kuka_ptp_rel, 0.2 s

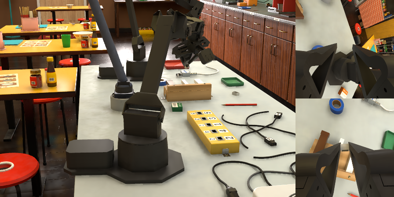R joints 68 42 51 19 58 120, 244 150 927, -8 55 -83, 85 47 23, 15. L joints 18 -12 123 35 112 96, 169 321 1009, -76 -31 -57, -65 35 68, 32. Camera 49 -1425 1270, 2 96 -29, 100 -3 -1

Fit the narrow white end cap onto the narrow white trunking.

R: PTP_REL {A1 1.69, A2 4.71, A3 -7.13, A4 -4.00, A5 1.85, A6 15.91}
R: GRIP(5.2)
